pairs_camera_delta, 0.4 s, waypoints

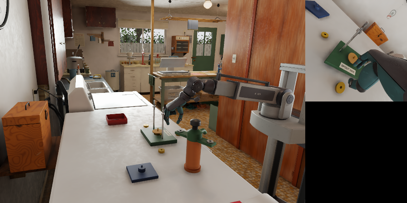R 107 108 1164, -2 94 33, -99 3 -15, 40, tips 15 21 122, 24 75 123, 6 76 123, -9 31 78, -18 32 70. Base. Camera 1414, 2 -97 -25

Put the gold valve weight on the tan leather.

position x=-2 y=+1 z=+0 rotation rx=+0.0 ry=+0.0 rz=-0.1 grip=+2 thumb thumb_x=+0 thumb_y=-2 thumb_z=+0 index index_x=+1 index_y=+1 index_z=+0 middle middle_x=+0 middle_y=+1 middle_z=+0 ring ring_x=+1 ring_y=+0 ring_z=+0 little little_x=+1 little_y=+1 little_z=+1 | base forward=-42 left=-6 turn_left=+0.0
